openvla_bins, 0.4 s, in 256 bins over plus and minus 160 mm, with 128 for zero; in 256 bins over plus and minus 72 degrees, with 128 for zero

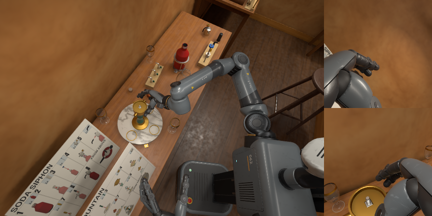R -93 -16 855, -68 48 55, -29 -87 40, 88, tips 16 -6 124, 28 98 125, 6 98 124, -13 41 65. L 10 204 479, -9 -93 36, 99 -4 15, 96, tips 17 13 122, 29 -106 123, 6 -107 125, -18 -107 121. Base. Camera 1012, 10 -43 -90

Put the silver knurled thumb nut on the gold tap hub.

155 110 106 128 128 128 231 128 128 128 128 128 128 128 128 128 128 128 128 128 128 128 128 128 128 255 128 128 128 128 128 128 128 128 128 128 128 128 128 128 128
